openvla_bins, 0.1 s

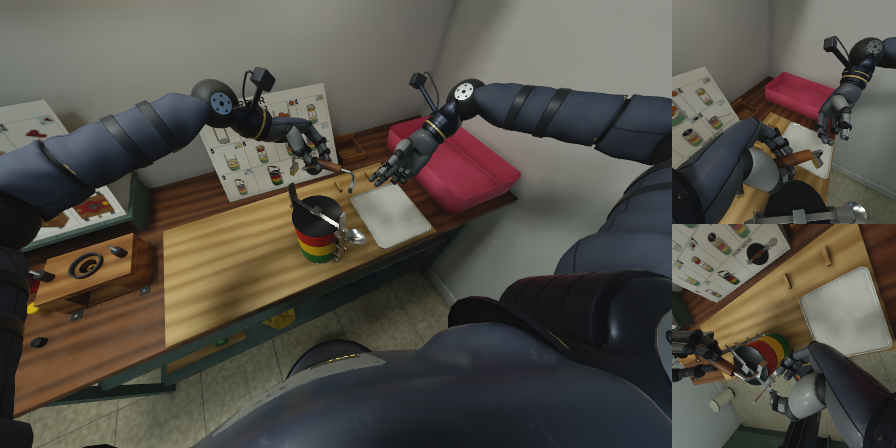R 99 -109 513, -72 66 -19, -9 18 98, 29, tips 15 25 125, 24 69 125, 7 68 125, -10 40 66, -22 39 59. L -34 -141 508, 59 69 42, -40 70 -59, 13, tips 15 -33 124, 23 -61 125, 5 -61 125, -10 -42 56, -22 -42 51. Head -19 56. Camera 619, 0 -56 -83

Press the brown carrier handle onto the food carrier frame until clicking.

128 128 128 128 128 128 76 128 128 128 128 128 128 128 128 128 128 128 128 128 128 128 129 131 117 127 134 138 0 128 128 128 128 128 128 128 128 128 128 128 128 128 128 128 128 128
